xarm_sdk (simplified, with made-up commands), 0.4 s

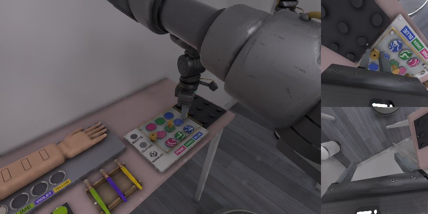R 506 -279 229, 0 0 -100, 0 100 0, 110. L 471 148 40, 0 0 -100, -69 73 0, 25. Base. Camera 20 497 521, 69 -36 -63, -45 -89 2
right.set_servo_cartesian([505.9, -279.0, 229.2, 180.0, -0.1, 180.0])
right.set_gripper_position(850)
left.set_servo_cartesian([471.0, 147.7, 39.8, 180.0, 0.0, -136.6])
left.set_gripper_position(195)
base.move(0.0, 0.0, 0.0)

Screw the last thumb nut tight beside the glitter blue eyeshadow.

right.set_servo_cartesian([505.7, -279.1, 229.1, 180.0, -0.1, 180.0])
left.set_servo_cartesian([470.3, 147.1, 38.6, 180.0, 0.0, -155.6])
left.set_gripper_position(134)
base.move(0.2, 0.0, 0.0)
